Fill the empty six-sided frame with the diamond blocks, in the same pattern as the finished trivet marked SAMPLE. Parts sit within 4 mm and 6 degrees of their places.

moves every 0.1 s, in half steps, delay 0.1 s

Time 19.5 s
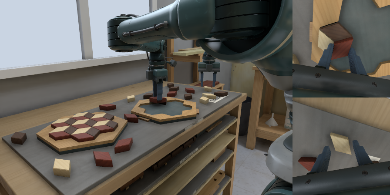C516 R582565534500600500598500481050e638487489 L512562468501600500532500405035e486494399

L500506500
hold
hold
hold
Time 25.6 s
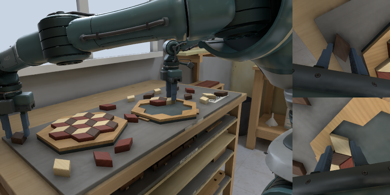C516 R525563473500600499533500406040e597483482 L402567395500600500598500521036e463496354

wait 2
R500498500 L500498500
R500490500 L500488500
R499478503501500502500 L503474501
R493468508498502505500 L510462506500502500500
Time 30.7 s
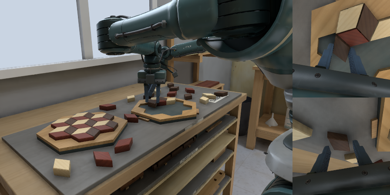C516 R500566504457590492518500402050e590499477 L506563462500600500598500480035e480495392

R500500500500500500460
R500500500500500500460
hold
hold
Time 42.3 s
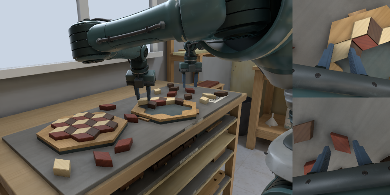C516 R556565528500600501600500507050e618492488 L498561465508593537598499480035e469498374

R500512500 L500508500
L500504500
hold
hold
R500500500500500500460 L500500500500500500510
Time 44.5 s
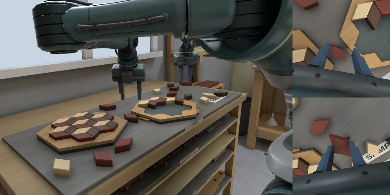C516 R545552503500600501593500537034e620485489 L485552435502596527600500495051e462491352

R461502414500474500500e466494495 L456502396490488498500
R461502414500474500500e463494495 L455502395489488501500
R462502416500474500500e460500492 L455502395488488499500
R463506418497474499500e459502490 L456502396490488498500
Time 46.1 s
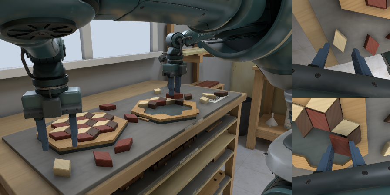C516 R528556465499600499566501575034e601486484 L452556356500600500596500528051e481483289

L499502498
hold
hold
R500510496502498499500 L499510503
R499518494504498498500 L499522503
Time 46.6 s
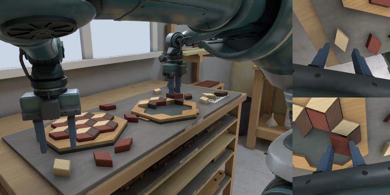C516 R528556465499600499566501575034e601486484 L451556355500600500596500528051e482483289

R500520496 L499532503
R502518499 L499534503
R501518502 L499532503
R500516504 L501528502
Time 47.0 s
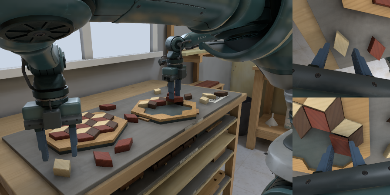C516 R528559464500600501565499576034e600488483 L451562356500600500596500528051e480483291

R499514503 L500520500502500499500
R501510502 L500512500
R502506499 L500506500
hold
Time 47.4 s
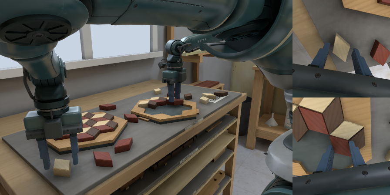C516 R528563464500600501565499576034e600489483 L451567356501600500596499528051e479484292

R500500500
hold
R500500500500500500510 L500500500500500500460
R500500500500500500506 L500500500500500500460
L500500500500500500460
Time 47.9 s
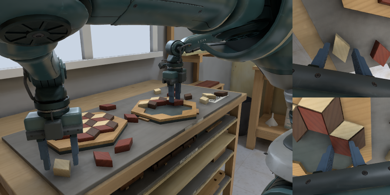C516 R528563464500600501565499576034e600490483 L451567356500600500596499528047e479484292

L500500500500500500462
hold
hold
R500498500 L500498500
R500490500 L500488500
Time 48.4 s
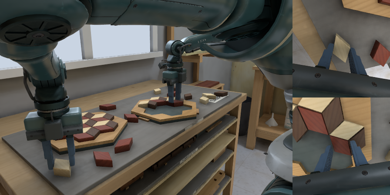C516 R528563464500600501565499576040e600490483 L451567356500600500596499529035e479484292

R500482500 L501474502
R506472503500508500500 L506462508500506500500
R511464508501518502510 L513454520500516500500
R522464516501528502500 L526454541498526501500
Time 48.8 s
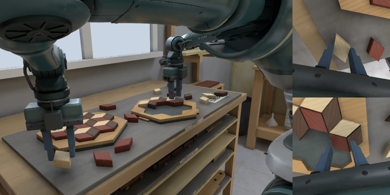C516 R529558465500600501568499573041e601488484 L452561357500600501597499525035e480483291

R535470522500534500500 L537460562498532501500
R543478529499536498500 L546470578500534500500
R548486531500538500500 L552480586500534500500
R549494533500538500500 L554492589500534500500
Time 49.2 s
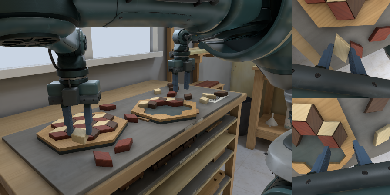C516 R538552471500600501587500550050e612484487 L462553374500600500600500498035e473486301

R549498533500538500500 L555498591500534500500e455508581
R549500533500538500500 L554500589500534500500e459500590
R550500535500536500500 L554498589500534500500
R550500535500536500500 L556500588502534499500
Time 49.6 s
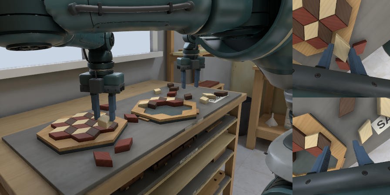C516 R548552478500600501596500526050e620483489 L473552391500600500597500475035e466487315

R549500533500538500500 L555500591502534499500
R551502532497538499500 L554502589500534500500
R551502532497538499500e551496498 L554500589500534500500
R549500533500538500500e550494496 L555500591500534500500
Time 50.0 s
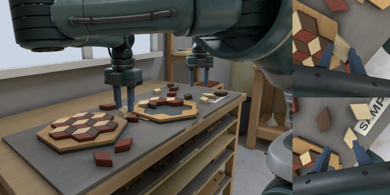C516 R559552485500600500600500498050e632484489 L485553411500600499587500451035e461489337

R549500533502538499500e549494494 L555500591502534499500
R549500533500538500500 L556500588502534499500
R549500533500536500500 L554498589500534500500
R549500533500536500500 L554500589501534502500
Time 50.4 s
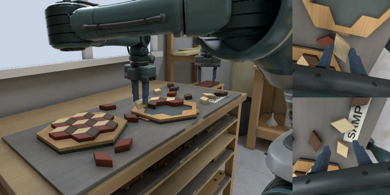C516 R571552494500600500594500466050e646483488 L498552433500600499569499428035e465490366

R549500533500538500500 L553502587503534501500e540500592
R549500533500538500500 L552506586502534499500e544496588
R549504533500538500500 L549508580500534500500e546500578
R548506531500538500500e536504488 L542510566500532500500
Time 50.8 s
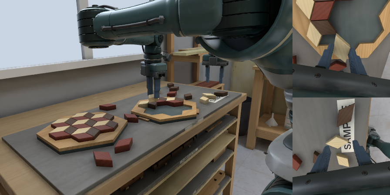C516 R581552500500600500583500444050e653483486 L508554450500600499551499414035e472490382

R544506531500536500500e530496489 L532510551502528499500
R536510526500534500500 L520514533503522501500
R528514519500532500500 L509514518501514502500
R520514512500524500500 L502506508
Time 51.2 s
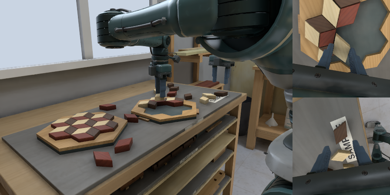C516 R590554507499600500562500421050e661484483 L515556460500600500532500405035e481492393

R510512506500514500500
R504506503
hold
hold
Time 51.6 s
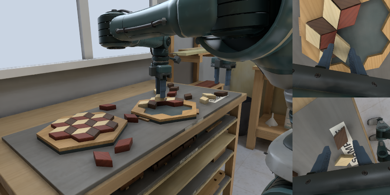C516 R592556508499600500557500418050e662485482 L515557460500600500532500405035e481492394

R500510500 L504508498499500498500
R500522500501496497500 L507518496
R500532500 L506520499
R498534501500496500500 L503518501
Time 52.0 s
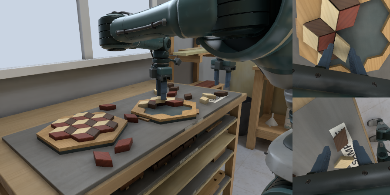C516 R592559508500600500558500419050e661485483 L516559460500600499532499405035e481493394

R498532501 L500518500
R500530500 L498516501
R500522500 L496512502
R502512499 L498508501
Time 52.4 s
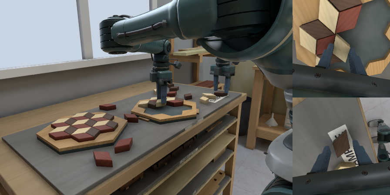C516 R591566508500600500559500419050e659488483 L515563460500600499532499405035e482495394

hold
R500500500
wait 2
R500500500500500500460 L500500500500500500510
R500500500500500500460 L500500500500500500506
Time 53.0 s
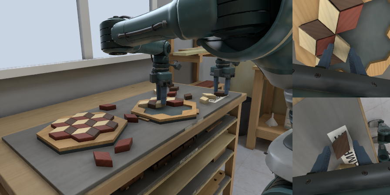C516 R592567508500600500559500419050e659488483 L515563460500600499532499405035e482495394

R500500500500500500460
R500500500500500500464
hold
hold
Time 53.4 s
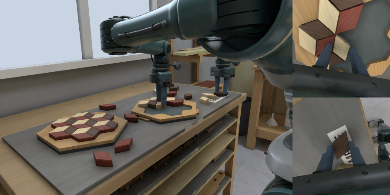C516 R592567508500600500559500419034e659488483 L515563460500600499532499405041e482495394

R500494500 L500496500
R500482500 L500488500
R496468497500504500500 L495476498500504500500
R488456490500512500500 L484466499501510502500
R475452482500520500500 L467464502499518503510
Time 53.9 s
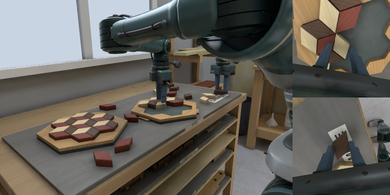C516 R591563508500600500558500419034e660487483 L515561460500600499531499405041e481494394

R457456471499530498500 L448468505499526503500
R443466460501536497500e459484517 L429474506499532503500
R432474452502536499500e448484516 L412482506500532504500
R427486448500536500500 L408490506500532504500
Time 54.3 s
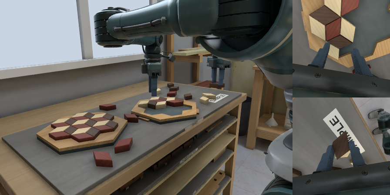C516 R583554502501600500540500408034e655484485 L504554461498600499513500401051e479490391

R427496448498536501500 L406496507500532504500
R427500448501536502500 L407498508501532506500
R427500448501536502500 L407502508501532506500
R427500448500538500500 L409504508500534504500
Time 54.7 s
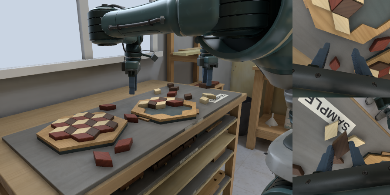C516 R567552490500600500514500401034e641483488 L484552462495600500489500401051e476489388

R425500449500538500500 L413508507502534504500
R425500449501536502500e425498499 L424510506503532505500
R425500449501536502500e420498495 L437512504503528505500
R428500450500536500500e420500490 L456512503502524504500
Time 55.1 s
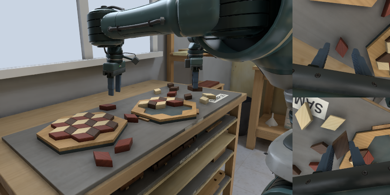C516 R550552478500600500486500401034e624484489 L465554464493600503465500406051e476490388

R427502448500536500500 L474512502502516504500
R428504450501538502500 L488510502501508502500
R432506452501538502500
R439510458501534502500
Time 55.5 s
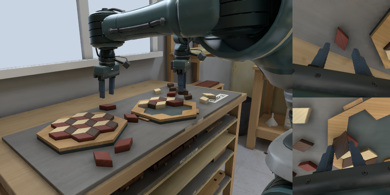C516 R534552467500600500459500409034e607485486 L458556464491599505453500412051e477492388

R452512464501532502500
R465512476501526502500
R479512486500518500500
R492510493500510500500
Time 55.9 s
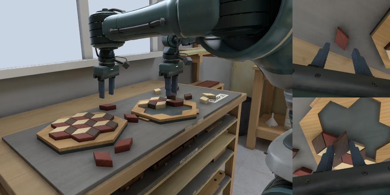C516 R523555459499600500438500421034e595487481 L458556464491599505453500412051e477492388

R496506497
hold
hold
hold
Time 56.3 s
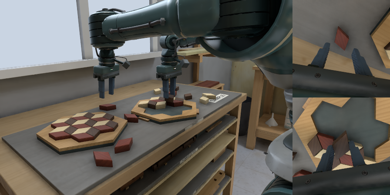C516 R522556458499600500435500424034e594488481 L458556464491599505453500412051e477492388

R504506498 L500510500500504500500
R506514494498502501500 L500522500
R504518495 L501532502498504501500
R499518498500500500500 L501534502498504501500
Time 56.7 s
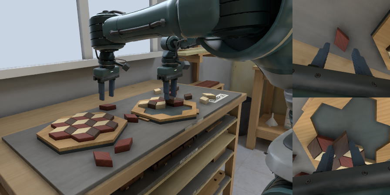C516 R523559457499600499434499425034e594489481 L458560464491599505451500413051e477494389

R498516501 L502534499
R499514503 L500530500
R500512504 L500522500
R499510503 L500512500
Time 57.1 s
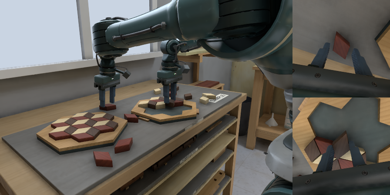C516 R523562457499600500434499425034e594490480 L458566464491599505450500414051e478497390

R500506500 L500504500
hold
hold
hold
R500500500500500500510 L500500500500500500460
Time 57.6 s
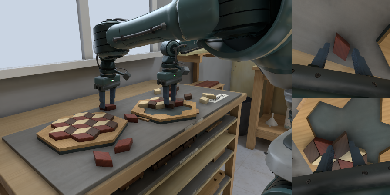C516 R523563457499600500434499425034e594491480 L458567464491599505450500413051e479497390

R500500500500500500506 L500500500500500500460
L500500500500500500460
L500500500500500500464
hold
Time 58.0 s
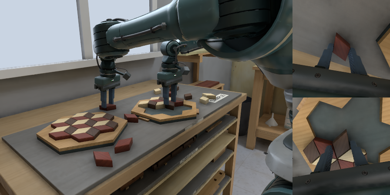C516 R523563457499600500434499425040e594491480 L458567464491599505450500413035e479497390

hold
R500496500 L500494500
R500486500 L500482500
R505476504500498500500 L506466499500502500500e490474490
R512468510500494500500 L516454496500504500500
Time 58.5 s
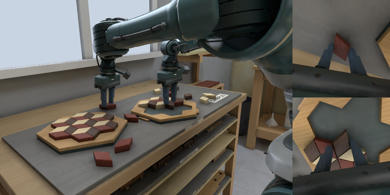C516 R523561457499600499434499425040e594491480 L458566464491599505450500414035e478497390

R529466521500488500510 L538452491500506500500
R549468537500482500500 L561456486500510500500
R565474549499478498500 L581464482500512500500
R577482559499478498500 L597476478499510498500
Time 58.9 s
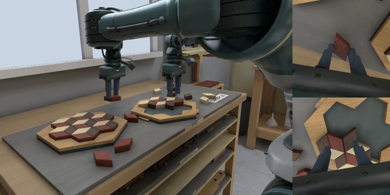C516 R529554462499600500441499419050e601487484 L466556463491599506445500416035e474490385

R584488564500478500500 L603490477499510498500
R584496564500478500500e592486515 L601502476499512498500e497498495
R584500564499478498500 L589510480499512498500e502498504
R584502564499478498500 L573514484499510498500
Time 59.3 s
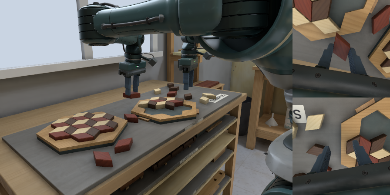C516 R546552476499600500456499410050e621484489 L488553458491599507439500421035e472489382

R583504562499478498500 L553516488499508498500
R577506561500478500500 L532514492
R568510552500478500500 L514510497500502500500
R556512542500480500500 L504504500
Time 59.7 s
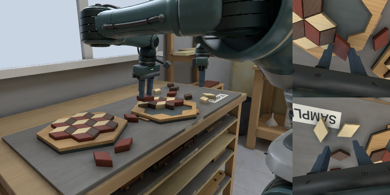C516 R564552490500600500471499404050e639484489 L499556455493599507434500425035e473490383

R539514531502484499500
R524512519501490497500
R512510510499494498500
hold
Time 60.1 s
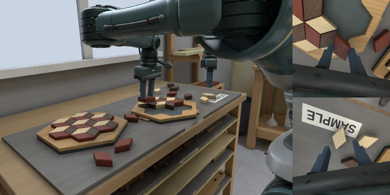C516 R573555498500600500483500401050e647485487 L500556455492599507434500425035e473490383

hold
hold
R498510501 L502508499
R498522501501502502500 L502518499
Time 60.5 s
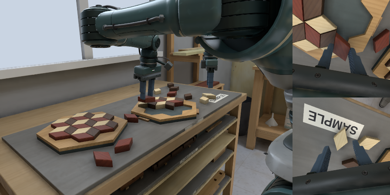C516 R574556498500600500484500401050e648485487 L500556455492599507434500425035e473490383

R498530501 L500522500
R498534501500502500500 L500520500
R500534500500502500500 L500516500
R500530500 L501514502
